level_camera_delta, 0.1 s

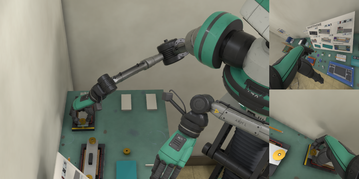R -205 1128 1061, -1 100 -1, -99 -1 11, 19, tips 5 31 123, 26 60 124, 6 69 126, -10 41 57, -22 41 52. L 96 870 631, 0 100 0, 68 0 73, 96, tips 15 12 123, 21 -106 124, 4 -106 125, -13 -107 122, -28 -104 102. Base. Camera 1183, 0 67 74, 100 -1 0

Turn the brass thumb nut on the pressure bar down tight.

R501485503501505500505t501497500i500503500m500503500r500500500l500500500 L500500501500500500500 B500500500
